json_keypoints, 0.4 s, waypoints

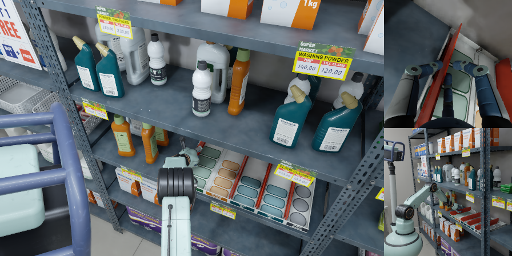R 734 280 54, 83 0 -56, 0 -100 0, 24, tips 0 -20 147, 17 10 146, -17 10 147. Base. Camera -85 -71 1071, 66 30 -69, 41 -91 0
{"arm": {"points": [635.0, 280.1, 121.3, 734.1, 302.2, 53.6, 734.1, 258.3, 53.5], "thumb": [0.0, -20.5, 147.0], "index": [16.6, 10.1, 146.2], "middle": [-17.2, 10.3, 146.8]}, "base": [0.0, 0.0, 0.000]}

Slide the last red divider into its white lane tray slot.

{"arm": {"points": [635.1, 280.2, 119.0, 734.2, 299.3, 51.5, 734.2, 261.4, 51.4], "thumb": [0.0, -14.5, 147.0], "index": [13.6, 8.1, 147.2], "middle": [-12.2, 7.3, 146.8]}, "base": [0.1, 0.0, 0.000]}
